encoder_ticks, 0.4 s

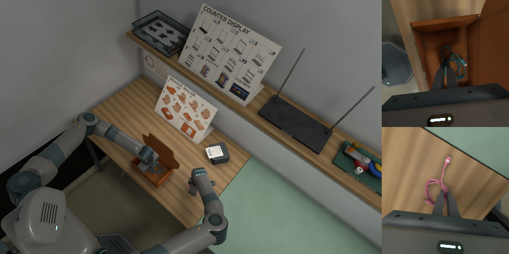R joints 83 27 -113 78 89 -63 -55, 673 -185 835, 0 0 -100, -95 -31 0, 10. L joints 74 27 -100 99 65 -74 -12, 602 101 843, 13 0 -99, 99 1 13, 8. Torso joints 792. Base. Camera 145 -397 2308, 49 30 -82, 64 -76 11
2996,2353,763,2940,3061,1328,1421,10,2891,2357,914,3174,2787,1205,1908,8,792,0,0,2048

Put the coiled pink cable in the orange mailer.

2996,2353,762,2940,3061,1328,1420,9,2888,2357,912,3175,2784,1207,1909,6,792,0,0,2048
